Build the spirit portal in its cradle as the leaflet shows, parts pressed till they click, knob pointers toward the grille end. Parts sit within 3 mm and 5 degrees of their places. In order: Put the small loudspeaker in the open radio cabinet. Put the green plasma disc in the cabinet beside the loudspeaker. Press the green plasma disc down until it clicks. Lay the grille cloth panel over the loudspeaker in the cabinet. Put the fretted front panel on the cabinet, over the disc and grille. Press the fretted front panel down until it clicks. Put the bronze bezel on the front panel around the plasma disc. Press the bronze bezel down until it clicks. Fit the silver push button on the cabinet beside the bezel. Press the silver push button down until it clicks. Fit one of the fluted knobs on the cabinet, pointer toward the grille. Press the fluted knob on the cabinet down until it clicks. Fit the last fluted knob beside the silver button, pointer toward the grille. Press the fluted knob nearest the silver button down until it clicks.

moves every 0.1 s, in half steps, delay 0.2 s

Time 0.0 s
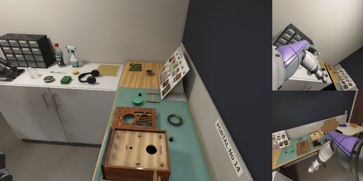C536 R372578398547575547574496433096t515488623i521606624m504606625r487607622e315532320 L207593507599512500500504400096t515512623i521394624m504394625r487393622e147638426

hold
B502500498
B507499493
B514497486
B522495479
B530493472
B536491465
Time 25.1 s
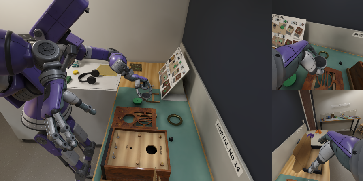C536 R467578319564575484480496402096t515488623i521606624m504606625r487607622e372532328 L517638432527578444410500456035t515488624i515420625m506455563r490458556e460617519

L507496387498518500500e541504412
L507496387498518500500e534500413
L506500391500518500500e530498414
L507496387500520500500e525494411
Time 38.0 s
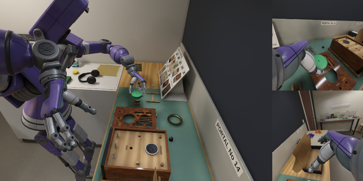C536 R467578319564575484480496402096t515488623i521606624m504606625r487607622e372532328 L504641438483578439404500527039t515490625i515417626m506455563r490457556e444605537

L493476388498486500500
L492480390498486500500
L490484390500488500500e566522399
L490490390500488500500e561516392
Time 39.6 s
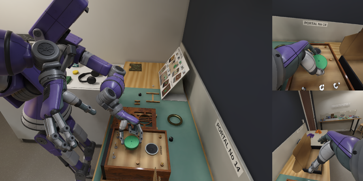C536 R467578318564575484480496402096t515488623i521606624m504606625r487607622e372532328 L498644356507578437400500490039t515490625i515417626m506455563r490457556e473620458

hold
hold
hold
hold
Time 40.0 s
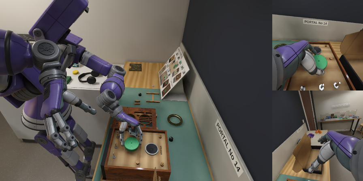C536 R467578319564575484480496402096t515488623i521606624m504606625r487607622e372532328 L498646356506578438401500490039t515490625i515417626m506455563r490457556e473620458

L500502500
L498506500e504494501
L498508500500500498500e506490501
L498508502e506488501
L498508502e504490501
L498508500
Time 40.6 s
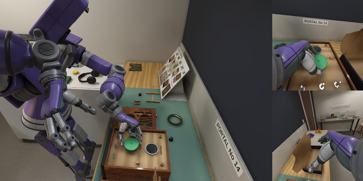C536 R467578319564575484480496402096t515488623i521606624m504606625r487607622e372532328 L498647356507578438401500490039t515490625i515417626m506455563r490457556e473619458

L500508500
L498508500
L500506500
L500504500
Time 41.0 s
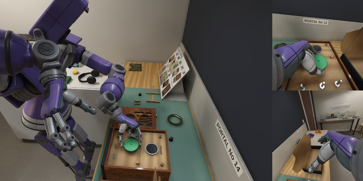C536 R467578319564575484480496402096t515488623i521606624m504606625r487607622e372532328 L498648356507578438401501490039t515490625i515417626m506455563r490457556e474618458

L500506500
L500506500
L500508500
L500506500
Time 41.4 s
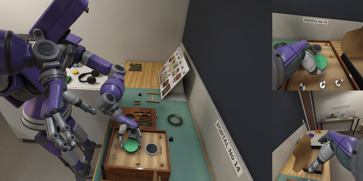C536 R467578319564575484480496402096t515488623i521606624m504606625r487607622e372532328 L498650356507578438401501490039t515490625i515417626m506455563r490457556e473619458

L500506500
hold
hold
L498488502
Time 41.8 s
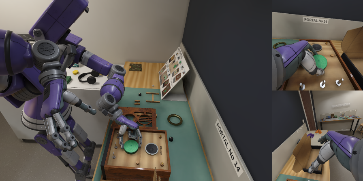C536 R467578319564575484480496402096t515488623i521606624m504606625r487607622e372532328 L498651356507578438401501490039t515490625i515417626m506455563r490457556e473620458

L498476502504504499500
L495476503511516498500
L493484503519528496500
L493490505526538495500e518452510
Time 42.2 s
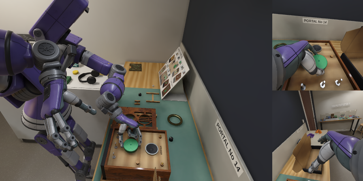C536 R467578319564575484480496402096t515488623i521606624m504606625r487607622e372532328 L498648356506579439400501492039t516490625i515417626m506455563r490457556e474619458

L491492506529542496500e519446508
L488492508531542496500
L489494506529542496500
L489494504523534497500
